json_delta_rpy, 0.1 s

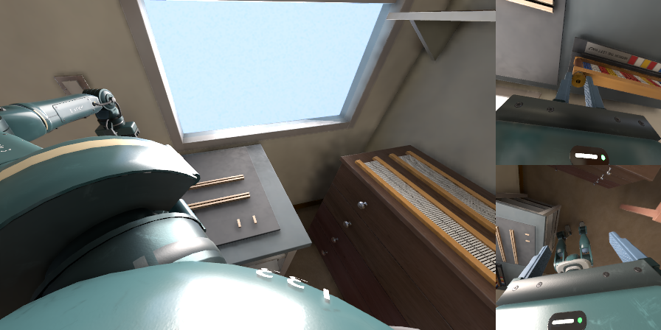R 390 -145 473, 0 0 -100, 0 -100 0, 110. L 101 744 151, 0 0 -100, -87 49 0, 24. Base. Head 47 42. Camera 86 61 550, 51 54 -67, 73 -68 0

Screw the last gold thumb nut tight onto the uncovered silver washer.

{"left": {"position": {"x": 0.6, "y": 0.7, "z": -0.1}, "rotation": {"roll": -0.2, "pitch": -0.1, "yaw": -11.5}, "grip": 0.17}}
